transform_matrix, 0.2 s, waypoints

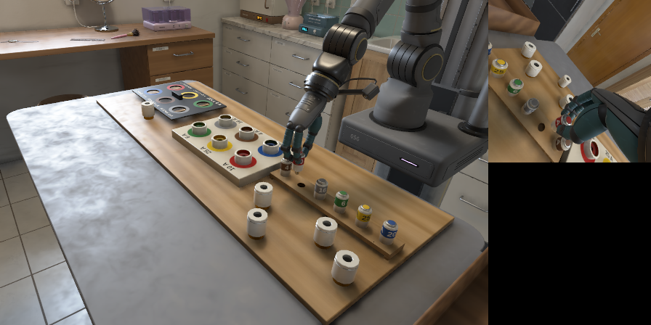R 497 41 91, 0 0 -100, 100 8 0, 14, tips 13 25 104, 21 52 105, 6 53 105. Base. Camera 938 408 408, -55 -66 -52, -78 62 4
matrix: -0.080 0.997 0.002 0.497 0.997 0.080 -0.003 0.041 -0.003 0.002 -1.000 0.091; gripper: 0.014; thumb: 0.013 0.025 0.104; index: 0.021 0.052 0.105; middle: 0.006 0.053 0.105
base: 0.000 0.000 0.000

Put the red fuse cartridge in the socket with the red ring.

matrix: 0.050 0.999 -0.005 0.520 0.999 -0.050 0.001 -0.019 0.001 -0.005 -1.000 0.122; gripper: 0.000; thumb: 0.015 0.044 0.098; index: 0.019 0.042 0.101; middle: 0.005 0.044 0.101
